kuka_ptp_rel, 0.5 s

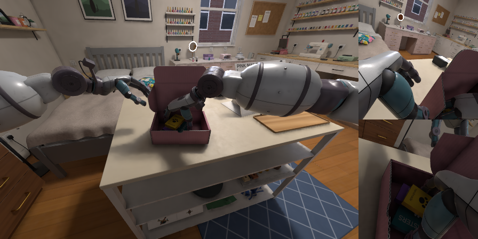R joints 133 38 -91 109 86 -52 7, 736 43 843, 8 1 -100, 41 91 4, 90, tips 21 4 153, 30 113 155, 6 114 155. L joints 120 71 -73 115 91 -33 58, 775 196 963, 8 -78 -62, -99 -1 -13, 62, tips 22 -17 153, 30 -99 155, 6 -99 154. Torso joints 218. Base. Head 4 34. Camera 286 6 1180, 83 6 -56, 7 -100 0

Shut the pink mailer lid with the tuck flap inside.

R: PTP_REL {A1 -1.70, A2 -0.28, A3 -0.36, A4 -0.72, A5 -0.36, A6 0.45, A7 -0.55}
R: GRIP(74.9)
L: PTP_REL {A1 -2.72, A2 -0.29, A3 0.23, A4 -0.39, A5 -2.37, A6 6.84, A7 6.47}
